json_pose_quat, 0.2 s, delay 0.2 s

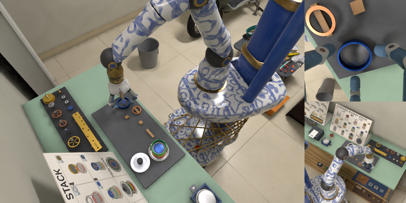R 500 14 39, 0 -1 -100, 89 -45 0, 66, tips 0 -42 146, 35 20 146, -35 20 146. Camera 484 521 737, -13 -55 -83, -96 27 -3
{"arm": {"position": [0.500, 0.014, 0.039], "rotation": [0.003, 0.853, 0.522, -0.001], "gripper": 0.066, "thumb": [0.000, -0.042, 0.146], "index": [0.035, 0.020, 0.146], "middle": [-0.035, 0.020, 0.146]}}

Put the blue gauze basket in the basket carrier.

{"arm": {"position": [0.499, 0.014, 0.029], "gripper": 0.069, "thumb": [0.000, -0.041, 0.146], "index": [0.036, 0.021, 0.146], "middle": [-0.036, 0.021, 0.146]}}
